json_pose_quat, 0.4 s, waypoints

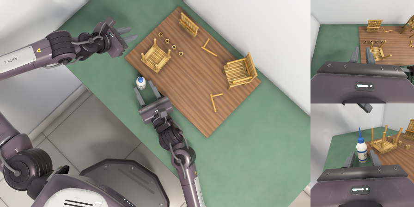R 477 139 42, 49 85 -18, 87 -50 0, 46. L 587 264 147, 72 -26 -64, -34 -94 1, 22. Base. Camera 234 -62 1330, 17 10 -98, 55 -84 0
{"right": {"position": [0.477, 0.139, 0.042], "rotation": [0.322, -0.666, -0.384, -0.553], "gripper": 0.046}, "left": {"position": [0.587, 0.264, 0.147], "rotation": [0.076, 0.893, -0.155, 0.416], "gripper": 0.022}, "base": [0.000, 0.000, 0.000]}

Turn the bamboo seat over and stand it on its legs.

{"right": {"position": [0.463, 0.116, 0.048], "rotation": [0.322, -0.665, -0.384, -0.553]}, "left": {"position": [0.586, 0.263, 0.147], "rotation": [0.075, 0.893, -0.156, 0.415]}}
